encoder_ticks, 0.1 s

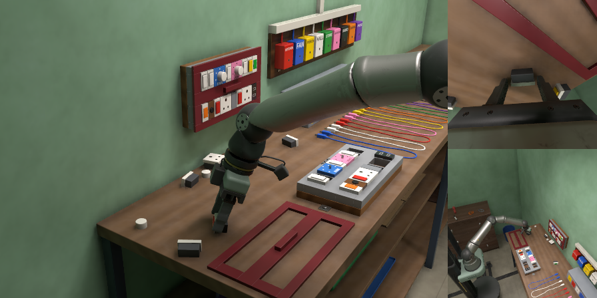R joints -36 58 -37 71 54 49 126, 720 221 25, 26 21 -94, -63 78 0, 57. Torso joints 433. Base. Camera 199 909 546, 55 -74 -39, -81 -59 -1
1643,2710,1627,2859,2660,2600,3482,57,433,0,0,2048

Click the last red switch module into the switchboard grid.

1643,2717,1631,2857,2663,2593,3485,57,433,0,0,2048
